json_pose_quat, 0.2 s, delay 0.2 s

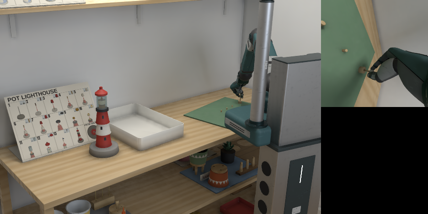R 705 -294 57, 14 -56 -82, 97 24 0, 1, tips 15 34 124, 16 57 125, 6 44 66. Base. Camera -1275 1140 833, 86 -39 -33, -41 -91 0
{"arm": {"position": [0.705, -0.294, 0.057], "rotation": [0.238, 0.587, 0.751, -0.185], "gripper": 0.001, "thumb": [0.015, 0.034, 0.124], "index": [0.016, 0.057, 0.125], "middle": [0.006, 0.044, 0.066]}, "base": [0.000, 0.000, 0.000]}

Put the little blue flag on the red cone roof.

{"arm": {"position": [0.696, -0.263, 0.112], "rotation": [0.241, 0.573, 0.762, -0.179], "gripper": 0.000, "thumb": [0.016, 0.039, 0.122], "index": [0.016, 0.052, 0.124]}}
